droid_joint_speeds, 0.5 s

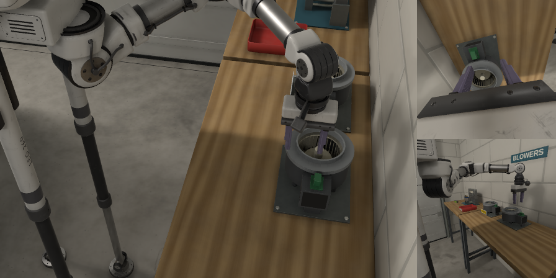R joints -49 106 92 102 75 85 38, 744 -22 206, 1 0 -100, -100 -1 -1, 60. Torso joints 673. Base. Camera 717 -874 1035, -16 70 -70, 98 21 -1

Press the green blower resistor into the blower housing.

[0.00, 0.00, 0.00, 0.00, 0.00, 0.00, 0.00, 0.46, 0.000, 0.000, 0.000, 0.000]
